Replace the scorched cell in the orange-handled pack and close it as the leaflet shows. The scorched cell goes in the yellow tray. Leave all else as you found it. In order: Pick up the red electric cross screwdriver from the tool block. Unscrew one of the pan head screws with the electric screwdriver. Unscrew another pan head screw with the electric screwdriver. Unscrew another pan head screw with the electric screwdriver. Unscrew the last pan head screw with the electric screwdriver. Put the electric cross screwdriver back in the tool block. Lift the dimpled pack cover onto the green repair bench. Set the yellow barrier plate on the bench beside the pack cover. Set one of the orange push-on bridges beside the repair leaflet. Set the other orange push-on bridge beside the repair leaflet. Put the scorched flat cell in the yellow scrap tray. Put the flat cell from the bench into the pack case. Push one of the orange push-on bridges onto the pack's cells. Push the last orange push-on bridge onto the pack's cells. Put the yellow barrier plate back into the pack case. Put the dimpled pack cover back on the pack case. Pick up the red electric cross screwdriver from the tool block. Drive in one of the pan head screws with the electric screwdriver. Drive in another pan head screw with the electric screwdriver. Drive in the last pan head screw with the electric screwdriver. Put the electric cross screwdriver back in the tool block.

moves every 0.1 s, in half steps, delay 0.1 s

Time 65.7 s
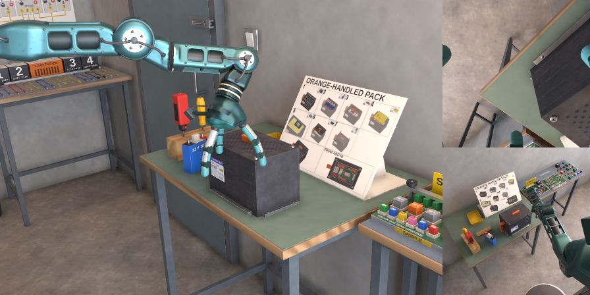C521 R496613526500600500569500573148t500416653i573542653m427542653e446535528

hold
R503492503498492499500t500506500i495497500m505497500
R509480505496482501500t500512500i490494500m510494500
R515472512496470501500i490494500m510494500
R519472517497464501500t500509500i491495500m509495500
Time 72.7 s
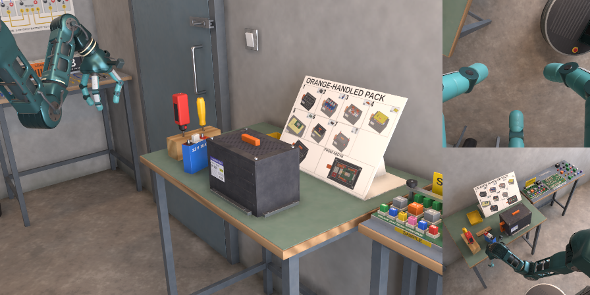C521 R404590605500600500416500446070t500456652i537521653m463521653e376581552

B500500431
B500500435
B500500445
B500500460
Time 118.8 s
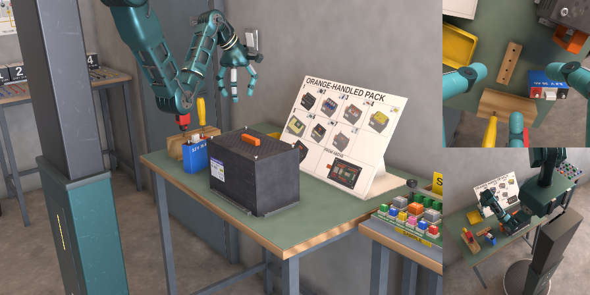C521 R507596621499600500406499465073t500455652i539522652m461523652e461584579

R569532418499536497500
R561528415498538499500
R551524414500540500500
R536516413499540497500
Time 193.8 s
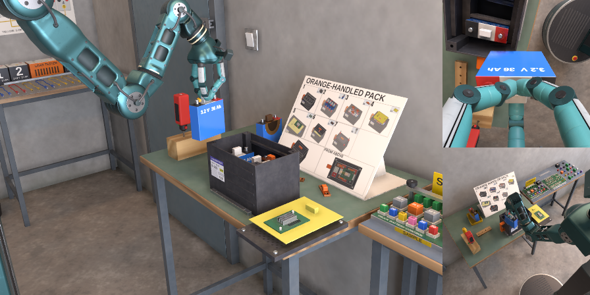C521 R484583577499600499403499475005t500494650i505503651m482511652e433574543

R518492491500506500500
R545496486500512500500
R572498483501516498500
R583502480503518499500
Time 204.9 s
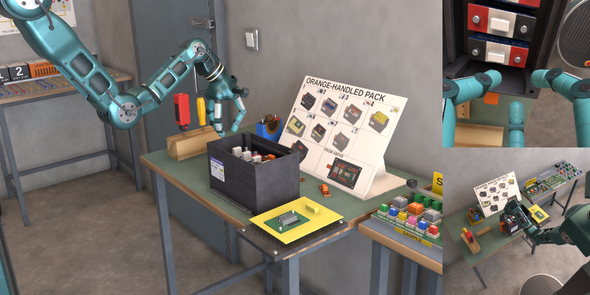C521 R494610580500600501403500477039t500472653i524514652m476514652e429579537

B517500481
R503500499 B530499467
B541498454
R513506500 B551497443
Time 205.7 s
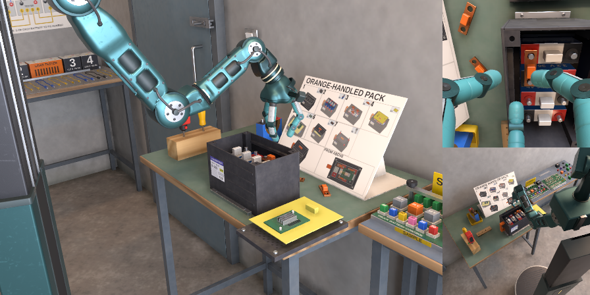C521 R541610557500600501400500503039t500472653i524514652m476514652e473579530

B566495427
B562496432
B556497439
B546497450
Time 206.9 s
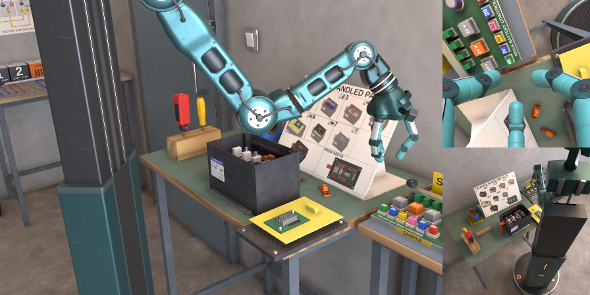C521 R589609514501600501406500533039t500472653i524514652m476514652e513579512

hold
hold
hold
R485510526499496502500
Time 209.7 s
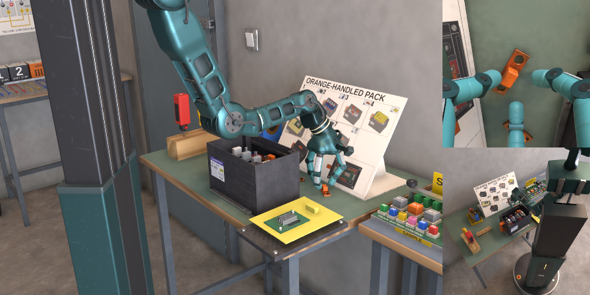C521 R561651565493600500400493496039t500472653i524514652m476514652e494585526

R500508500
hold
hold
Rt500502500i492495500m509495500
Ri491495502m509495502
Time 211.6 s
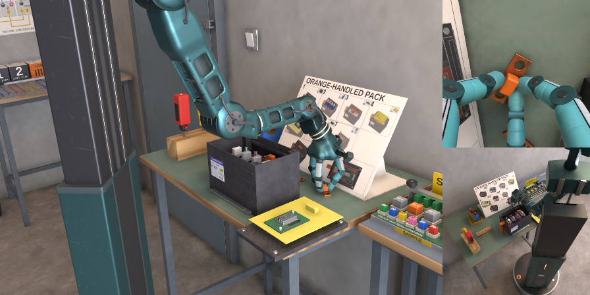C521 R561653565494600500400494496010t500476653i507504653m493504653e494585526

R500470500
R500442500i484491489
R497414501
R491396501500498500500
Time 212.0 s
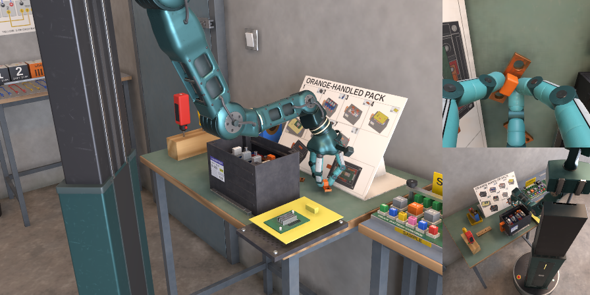C521 R561647565494600500400494496008t500477652i506504652m494504652e493586526

R483388500499494502500
R471392498499492502500
R458396500499488502500
R437408499499482502500
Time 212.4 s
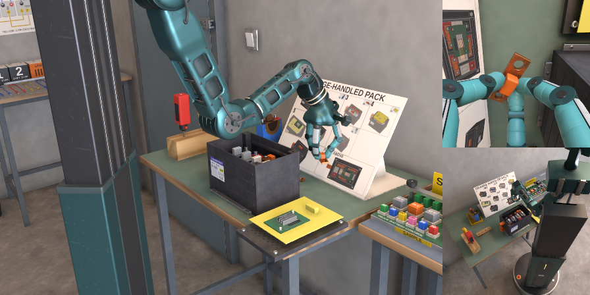C521 R557623565494600500400494492008t500477652i506504652m494504652e492586526

R418422499499478502500
R404442496499474502500
R394460495499472502500
R388476493499472502500
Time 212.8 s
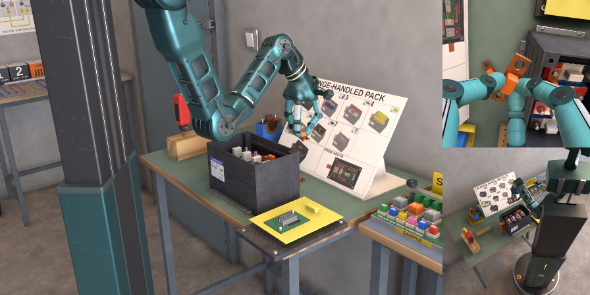C521 R543609564494600499402494479007t500478652i506503652m494503651e488587525

R386490494499472502500
R386504492499470502500
R384514492499470502500
R399522492499474502500
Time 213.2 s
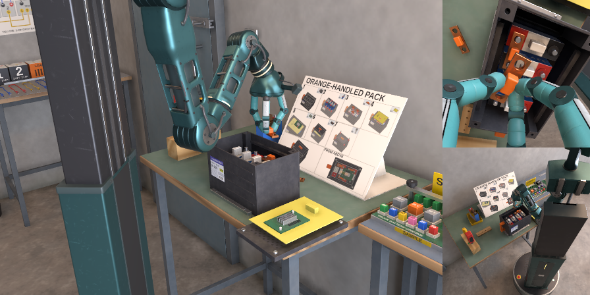C521 R517606563495600498410494457007t500478652i506503652m494503651e473591515

R424530495499480502500
R455528495499486502500
R480516497
hold
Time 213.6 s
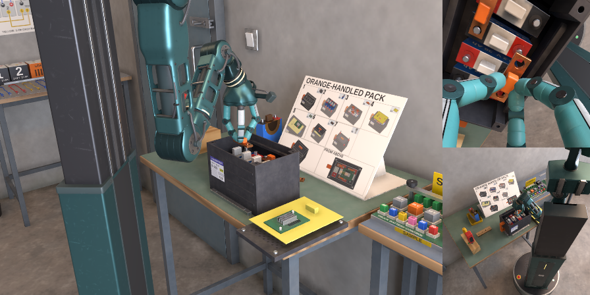C521 R503611562495600497416494447007t500478652i506503652m494503651e467592507

hold
hold
R499526502501504503500t500513495i486492491m514492491
R497550501503506503500t500512495i487493491m513493491
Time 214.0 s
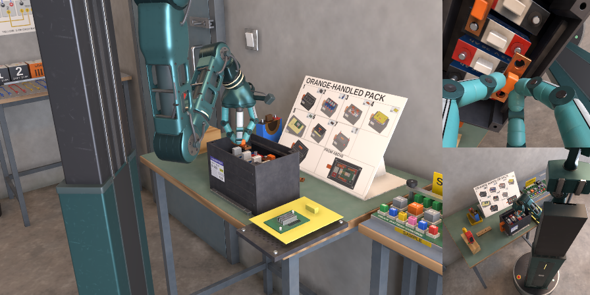C521 R503612562495600497416494446007t500478652i506503652m494503651e466592506

R498556499503504503500i488493492m512493492
R498546499t500511495
R500536500t500511496
R500530500m511493493
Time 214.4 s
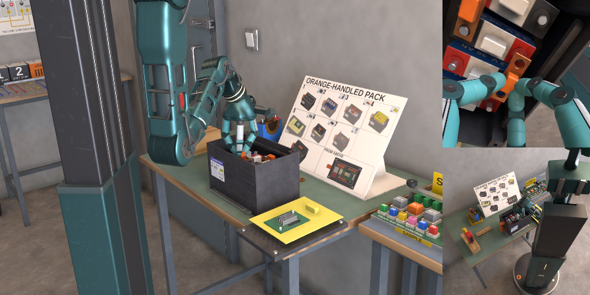C521 R502622562492600498415493448007t500478652i506503652m494503651e464592501

R500528500i489493493
R501528503t500510496
R501526503
hold
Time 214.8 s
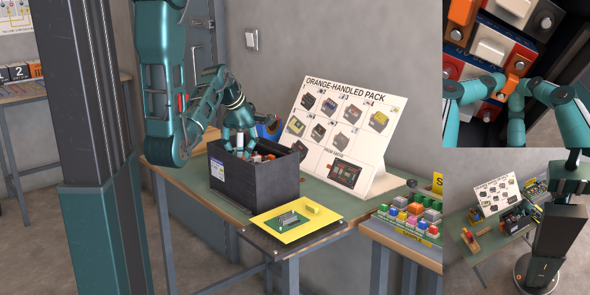C521 R502626562494600499415494448007t500478652i506503651m494503651e463591499

hold
R501506503
R501492503
R501490503
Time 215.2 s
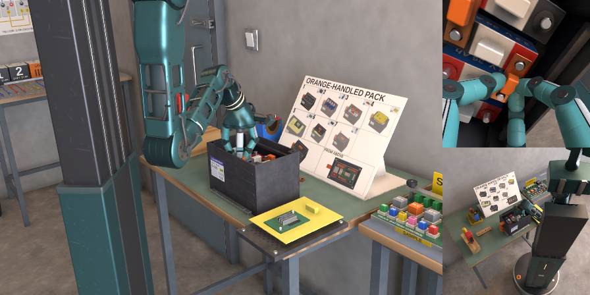C521 R502625562493600499415494448007t500478652i506503651m494503651e463592500

R501492503
R501492503
hold
Rt500495500i503502500m497502500
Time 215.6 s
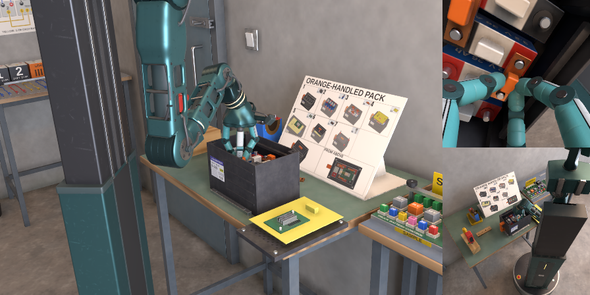C521 R502625562492600498415493448008t500477652i506504652m494503652e463592500

Rt500496499
hold
Rt500497500i503502500m497502500
Rt500499501i503502500m497502500
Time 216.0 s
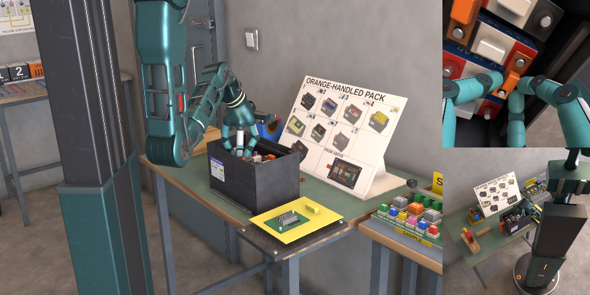C521 R502624562493600499415493448015t500474652i509505652m491505652e463592500

Rt500500501
Ri503502500m497502500
Rt500501500i503502500m497502500
Ri503502500m496502501
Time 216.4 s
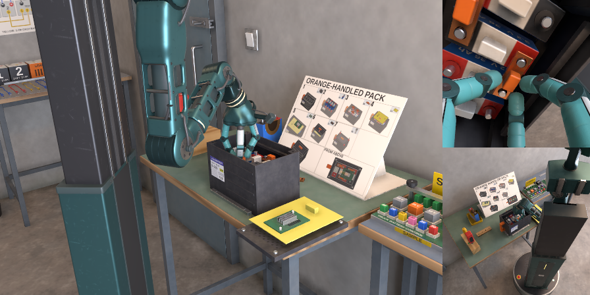C521 R503624562493600499415493448020t500473652i512507652m488507652e463592500

hold
hold
R500474500t500502500i507504500m493504500
R502446501t500499500i509505500m491505500
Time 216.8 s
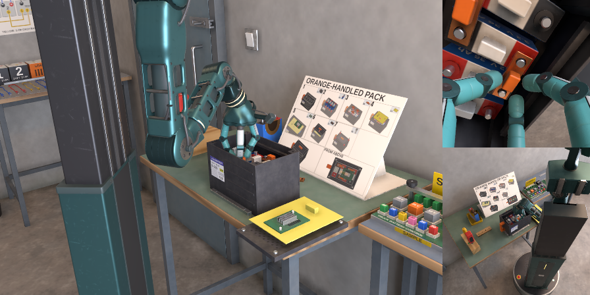C521 R503624562493600498415493448024t500473652i515509652m485509653e464592501

R510424508501502498500
R524420515503502497500
R554442534503504497500
R578472550501506496500
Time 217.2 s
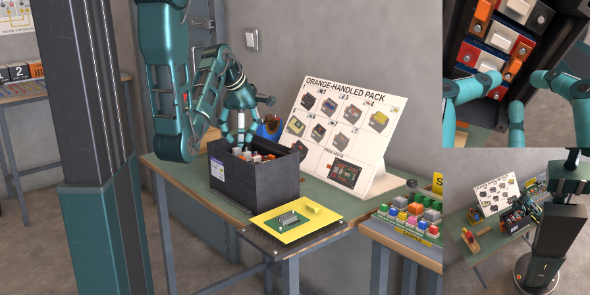C521 R505610563494600500414495449037t500473652i523513652m477514653e468592508

R590496559501512496500
R593506562503520497500
R591514561503526497500
R587520562503530497500
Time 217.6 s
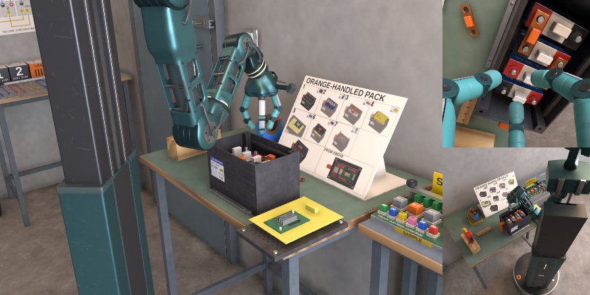C521 R525608576496600502409497458038t500472652i524514652m476514653e481589526

R585530561504534495500
R580542557504536495500
R560568542504530495500
R536590525504520495500
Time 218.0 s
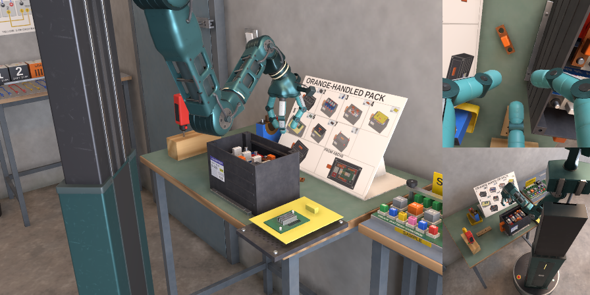C521 R540613587498600504403499478038t500472652i524514652m476514653e488585534

R518606510504510495500
R507608505504506495500
R500594500
R497572501
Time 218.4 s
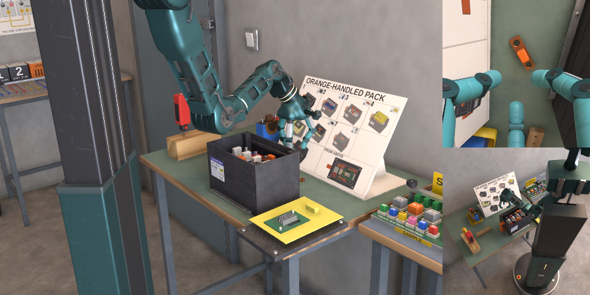C521 R546633591501600506401501488038t500472652i524514652m476514653e488585533

R497540501
R498516499
hold
hold
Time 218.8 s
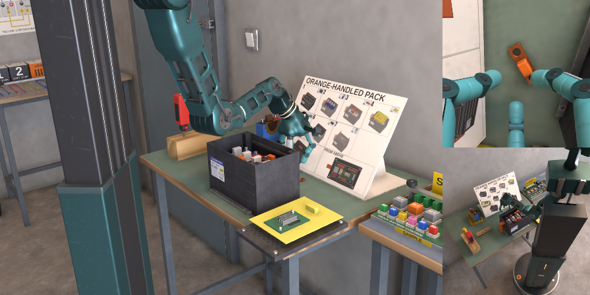C521 R545643591502600506401502488038t500472652i524514652m476514653e487586532

R499524497501500498500
R497548497501498496500
R497554497
R498540499
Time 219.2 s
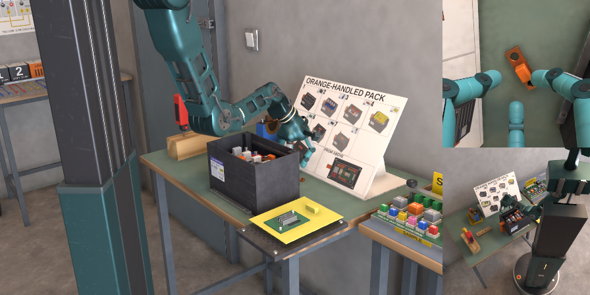C521 R545649590503600507401504487038t500472652i524514652m476514653e486586532

R500522500
R500508500
hold
hold
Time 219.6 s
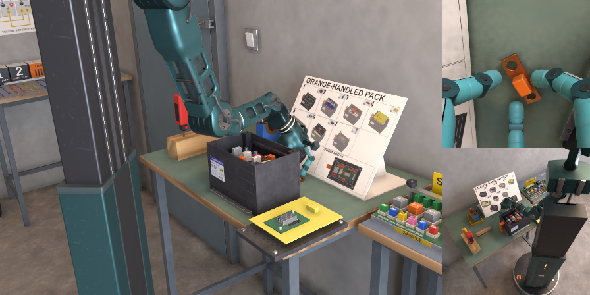C521 R545653590503600507401504487038t500472652i524514652m476514653e486586532

Rt500514501i498499500m509495501
hold
Rt500515499m509495501
Rt500508499m510494499
hold
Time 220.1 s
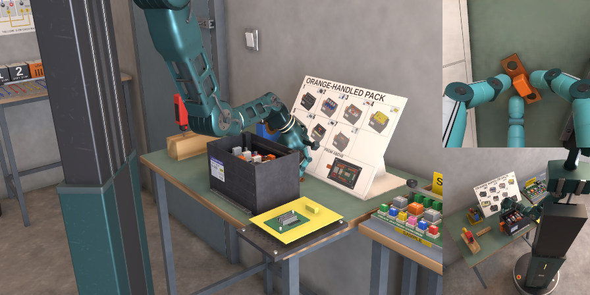C521 R545653590503600507401504487023t500486653i522513652m483510654e486586532

hold
hold
hold
hold
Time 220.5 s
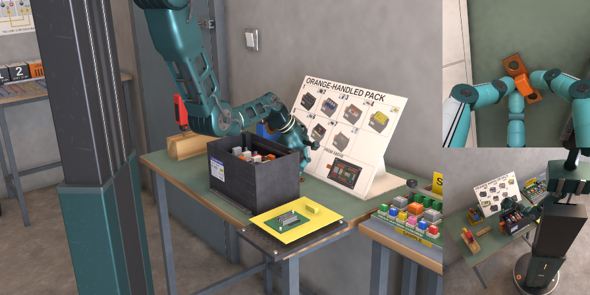C521 R545653590503600507401504487014t500490653i522513652m491505653e486586532

hold
Rt500505500i496498501m505497500
hold
Rt500505499i499499500
Rt500504497i494496497m507496495
Rt500505496i493496496m508496494
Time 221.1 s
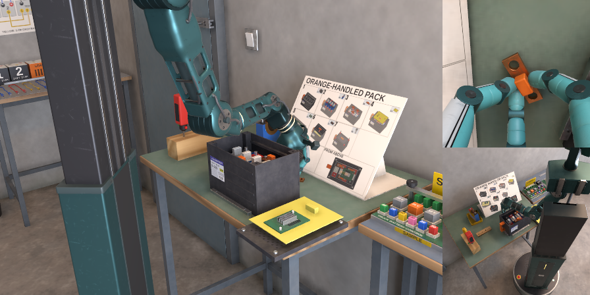C521 R545653590503600507401504487010t500492653i521512653m493504654e486586532

Rt500508496i489494496m511494494
R500490500t500509496i489493495m512493493
R500470500t500509496i488493495m513493493
R513452486500506500500t500510495i487492494m514492491
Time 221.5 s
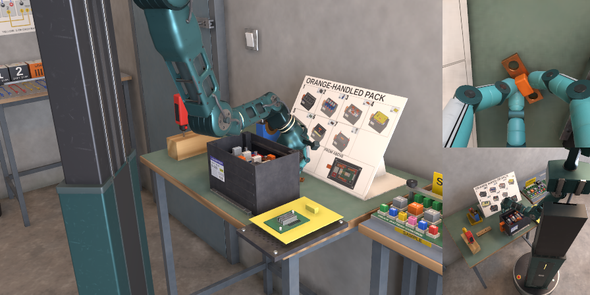C521 R545652590503600507401504487008t500494652i520512653m493504653e486586532

R533442461499518502500
R551442437501528503500t500511494i485491493m516491490
R562442426501532503500t500512494i484491492m517490489
R565444423501532503500t500513493i483490492m518490488
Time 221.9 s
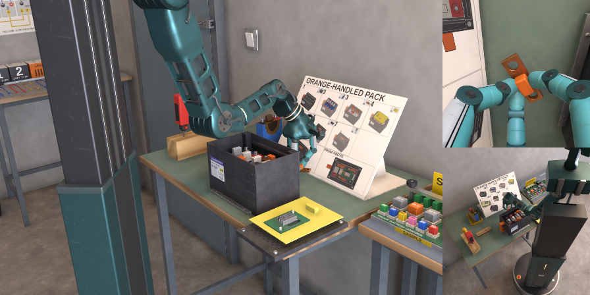C521 R551641583503600507400504498008t500494652i520512653m493504653e487587530

R565444423499532502500i482490491m518489487
R565446423499534502500
R565446423499534502500
R565448421499534502500
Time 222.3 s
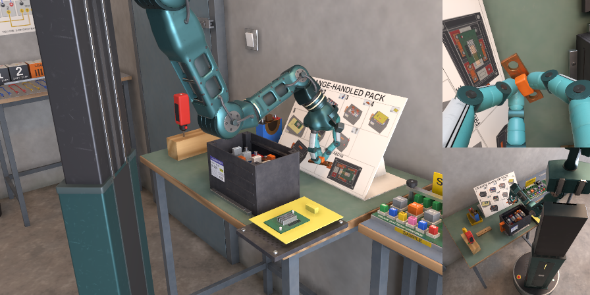C521 R564630567503600507402502522007t500494652i519511652m494504653e493585527

R565448421499534502500
R565448421499534502500
R565448423499532502500
R565448423499532502500
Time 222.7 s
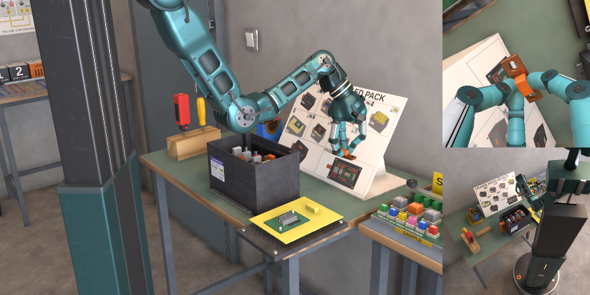C521 R577619551504600507410500544007t500494652i519511652m494504653e503582526

R565448423501534503500
R558454429501530503500
R547462442499524502500
R530474462497516501500
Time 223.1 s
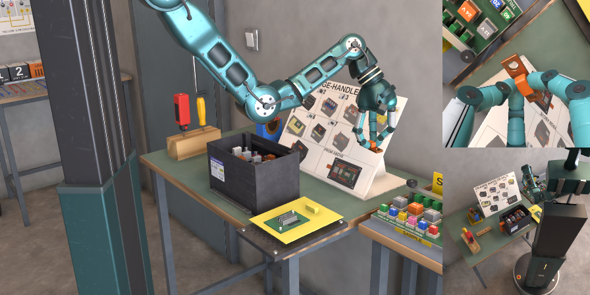C521 R590609535503600507423498564007t500494652i519511652m494504653e516575523

R515486482
hold
hold
hold
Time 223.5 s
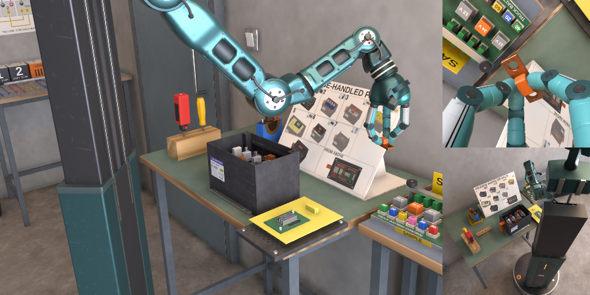C521 R595606530503600506428498569007t500494652i519511652m494504653e521572522

hold
B500500501
B496500507
B489500518
